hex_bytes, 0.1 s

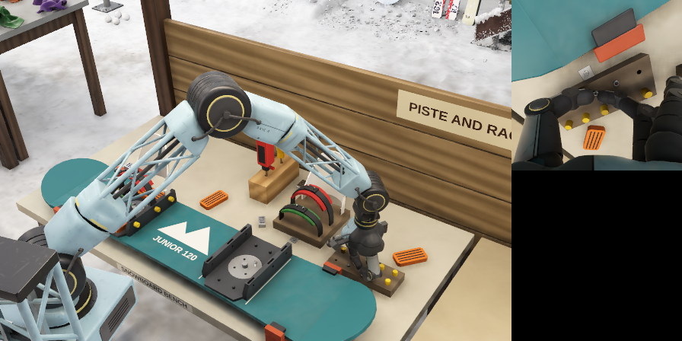R 213 1211 1214, -3 100 5, -39 -6 92, 4, tips 0 -16 157, 30 119 162, 0 11 160, -30 119 162. Base. Camera 1239, -4 58 81, 100 6 0

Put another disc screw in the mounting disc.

8018017E4800800800FFF8008008008007E980D8008008008007F080D800800800
